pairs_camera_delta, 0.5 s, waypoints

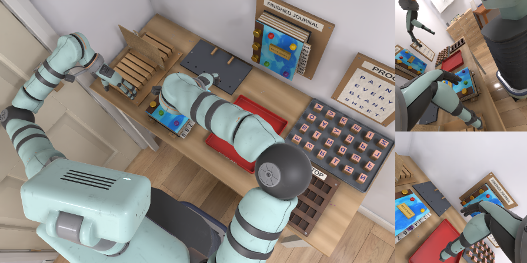R 22 -103 859, 12 36 93, 54 -80 24, 81, tips 13 -10 103, 20 89 104, 6 90 105. L -262 -131 1026, 7 45 89, -94 -26 21, 81, tips 13 10 103, 20 -89 104, 6 -89 105. Base. Camera 1029, -12 -36 -92

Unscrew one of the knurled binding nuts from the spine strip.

R: position x=+0 y=+0 z=+0 rotation rx=-0.1 ry=-0.1 rz=+0.0 thumb thumb_x=+0 thumb_y=+0 thumb_z=+0 index index_x=+0 index_y=+0 index_z=+0 middle middle_x=+0 middle_y=+0 middle_z=+0 | L: position x=+68 y=+13 z=+24 rotation rx=+6.7 ry=+15.4 rz=+28.6 index index_x=+0 index_y=+0 index_z=+0 middle middle_x=+0 middle_y=+0 middle_z=+0 | base forward=+0 left=+0 turn_left=+0.0
